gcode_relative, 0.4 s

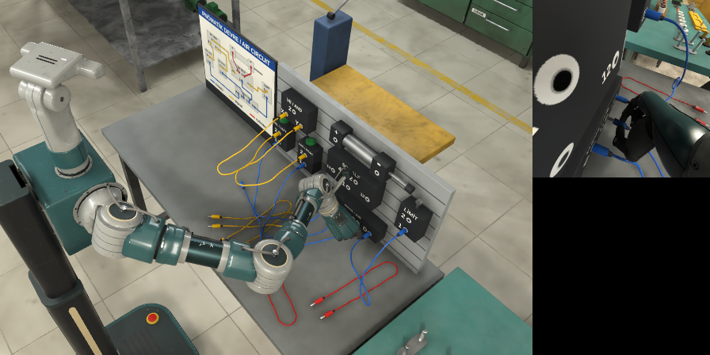R 674 -314 49, 40 16 -90, 1 -99 -17, 0, tips 18 36 106, 19 56 108, 7 46 63, -10 43 55, -22 42 51. Base. Camera -76 -871 1277, 41 53 -74, 79 -61 0

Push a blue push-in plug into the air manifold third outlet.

G91 G1 X1.8 Y0.2 Z2.8
M100 (thumb) -0.8 -8.4 5.5
M100 (index) -1.8 7.5 6.0
M100 (middle) 0.0 0.0 -1.1
M100 (little) -0.4 1.1 -1.1
